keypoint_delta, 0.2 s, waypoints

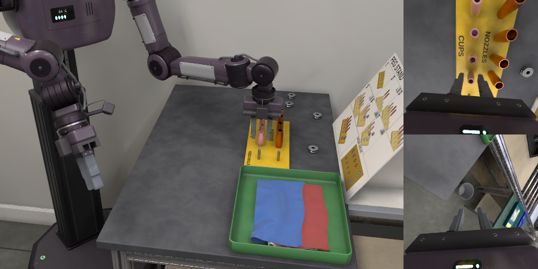R -235 601 812, 33 85 -42, 52 -53 -67, 31. L 176 724 1220, 1 100 0, 98 -1 -18, 33. Base. Camera 1604, 0 51 86, 100 1 0

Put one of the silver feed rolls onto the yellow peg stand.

R500500500500500499500500499 L501461499499499501499499500 B500500500
